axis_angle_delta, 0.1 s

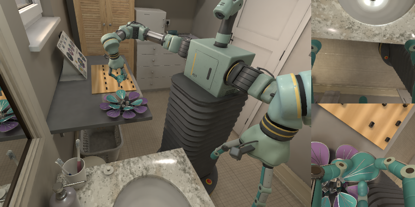R 418 -358 160, -27 -19 -95, -96 13 24, 42, tips 0 -28 146, 26 14 146, -26 14 146. L 373 477 276, 0 0 -100, 40 -91 0, 142, tips 0 82 147, 71 -41 147, -71 -41 147. Base. Camera 720 563 645, -44 -69 -58, -87 48 9

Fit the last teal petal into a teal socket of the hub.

right position: -3.9 6.9 -0.6; rotation: -0.37 0.17 -0.91 24.1; gripper: 2.7; thumb: 0.0 0.9 -0.3; index: -1.4 -0.7 -0.5; middle: 1.4 -0.8 -0.6
left position: 0.0 0.0 0.0
base: 0.0 0.0 0.0
